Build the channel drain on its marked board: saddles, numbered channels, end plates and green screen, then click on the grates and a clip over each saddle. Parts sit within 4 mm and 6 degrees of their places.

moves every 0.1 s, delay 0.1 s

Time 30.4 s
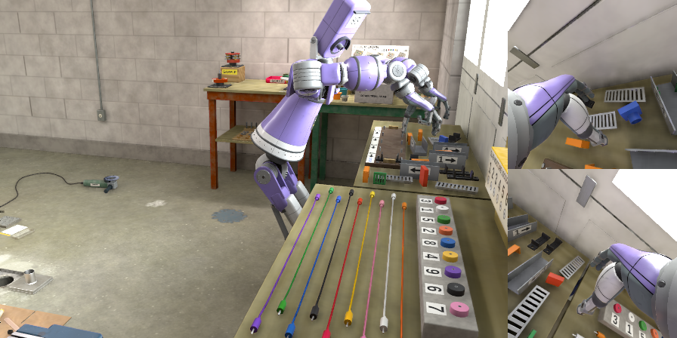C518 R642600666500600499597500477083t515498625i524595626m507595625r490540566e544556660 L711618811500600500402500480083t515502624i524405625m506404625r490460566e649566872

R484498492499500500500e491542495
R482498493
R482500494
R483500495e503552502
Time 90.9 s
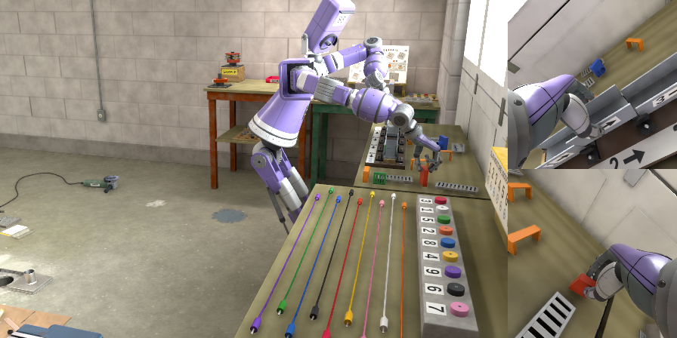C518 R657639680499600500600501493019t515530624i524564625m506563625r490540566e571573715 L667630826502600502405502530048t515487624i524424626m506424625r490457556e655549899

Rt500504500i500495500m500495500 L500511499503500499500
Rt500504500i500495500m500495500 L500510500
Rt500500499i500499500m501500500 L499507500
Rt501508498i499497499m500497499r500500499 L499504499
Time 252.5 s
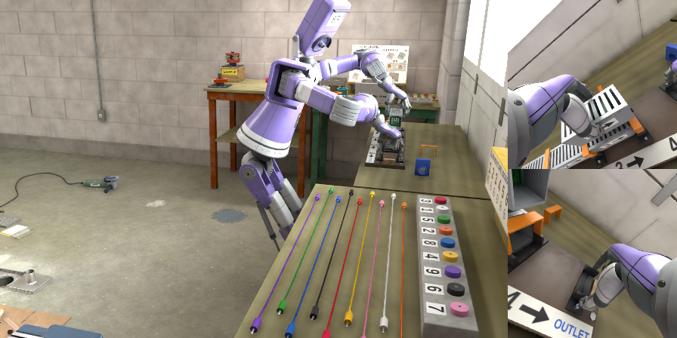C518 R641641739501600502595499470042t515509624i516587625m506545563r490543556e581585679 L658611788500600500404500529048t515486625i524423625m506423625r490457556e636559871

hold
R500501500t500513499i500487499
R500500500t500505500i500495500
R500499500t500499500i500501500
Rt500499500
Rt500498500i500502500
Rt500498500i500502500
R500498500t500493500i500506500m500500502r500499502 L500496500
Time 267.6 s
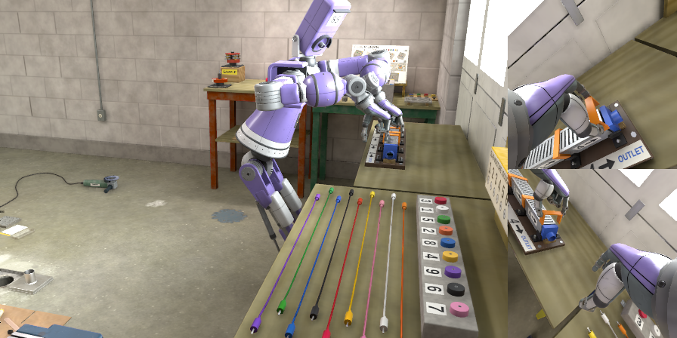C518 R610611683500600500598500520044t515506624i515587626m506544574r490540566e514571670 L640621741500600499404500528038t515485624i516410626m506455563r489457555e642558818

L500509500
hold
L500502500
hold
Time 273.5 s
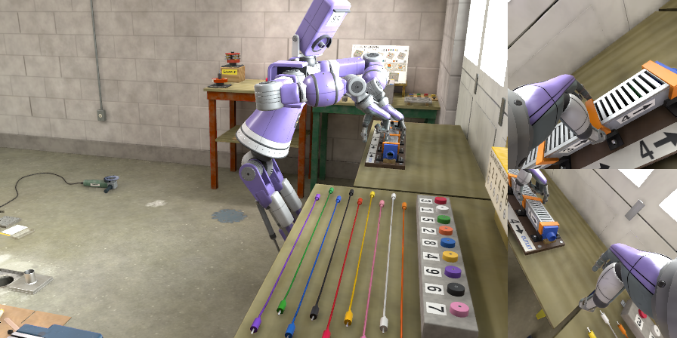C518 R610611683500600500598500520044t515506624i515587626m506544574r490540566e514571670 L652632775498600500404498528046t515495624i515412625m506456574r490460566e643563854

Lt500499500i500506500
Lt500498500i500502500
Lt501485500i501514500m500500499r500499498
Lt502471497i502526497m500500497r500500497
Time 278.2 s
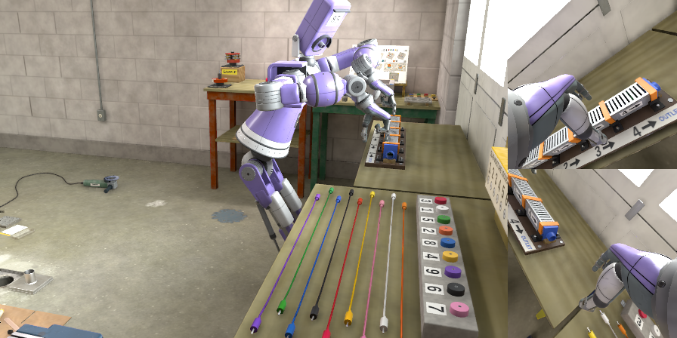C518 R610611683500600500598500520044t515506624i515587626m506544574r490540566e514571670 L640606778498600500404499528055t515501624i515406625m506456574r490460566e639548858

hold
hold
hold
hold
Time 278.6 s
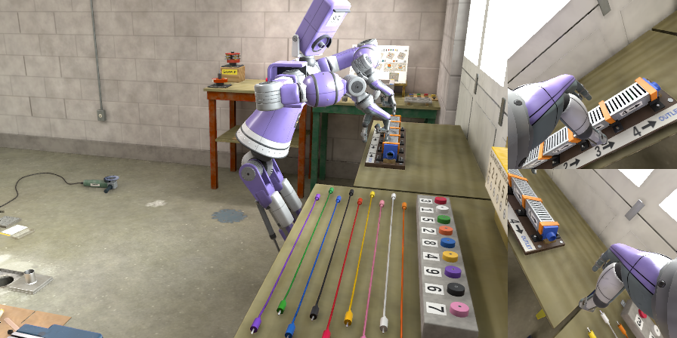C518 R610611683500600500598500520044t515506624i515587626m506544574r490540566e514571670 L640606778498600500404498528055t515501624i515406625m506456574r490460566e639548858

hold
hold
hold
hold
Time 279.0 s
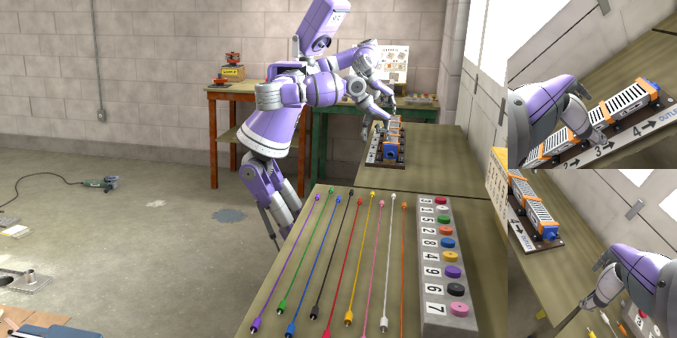C518 R610611683500600500598500520044t515506624i515587626m506544574r490540566e514571670 L640606778498600500404498528055t515501624i515406625m506456574r490460566e639548858

done
